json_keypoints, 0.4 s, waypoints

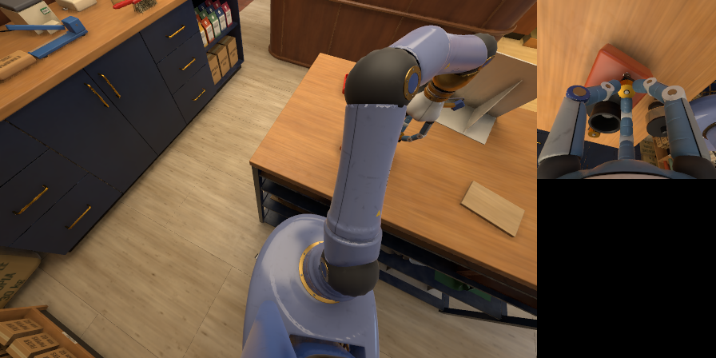R 494 -209 130, 0 0 -100, -93 36 0, 19, tips 0 -18 146, 16 9 146, -14 9 146. Base. Head 8 62. Camera 4 160 627, 47 6 -88, 14 -99 0
{"arm": {"points": [493.6, -210.0, 250.4, 512.4, -216.5, 130.4, 476.0, -202.3, 130.3], "thumb": [0.0, -17.5, 145.9], "index": [15.8, 9.1, 145.6], "middle": [-14.5, 8.6, 145.9]}, "base": [0.0, 0.0, 0.000], "head": [0.138, 1.081]}

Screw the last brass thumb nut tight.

{"arm": {"points": [493.8, -210.0, 250.1, 515.7, -212.2, 130.2, 472.8, -206.5, 130.1], "thumb": [0.0, -20.4, 146.3], "index": [18.4, 10.0, 145.8], "middle": [-15.8, 9.7, 145.9]}, "base": [0.0, -0.1, 0.000], "head": [0.135, 1.080]}
